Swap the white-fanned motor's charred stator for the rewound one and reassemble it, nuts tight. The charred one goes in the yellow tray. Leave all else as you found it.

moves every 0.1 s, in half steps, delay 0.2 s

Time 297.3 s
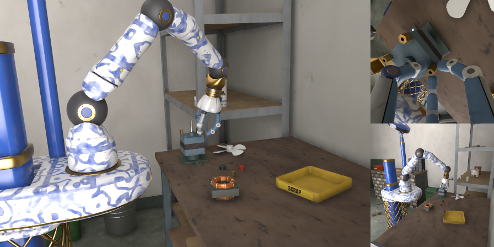C513 R511579554475596515532523408022t500481647i516510646m484510646e478474496

R498500500493524503500
hold
hold
Rt500503500i498499500m502499500
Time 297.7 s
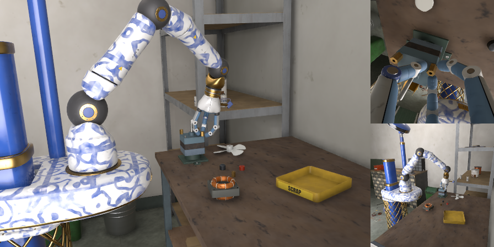C513 R511579554475596515492514401022t500481647i516510646m484510646e477474498

R500498500500498500500t500505500i497498500m504497500
Rt500505500
R500500500502490498500t500505500i496498500m504497500
R500500500513452492500t500505500i496498500m504498500
R500500500524410487500t500500499m504498500
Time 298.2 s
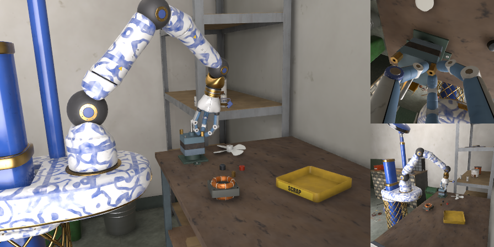C513 R512579554475596515494514401014t500486647i514508646m487508646e477474498

R500500498529388484500t500502499i500499500m501500499
R500500498531384482500t500506497i495497497m506497497
R500500500531384482500t500511495i491494494m511495493e523512467
R502498500531382482500t500513494i487492492m514492492
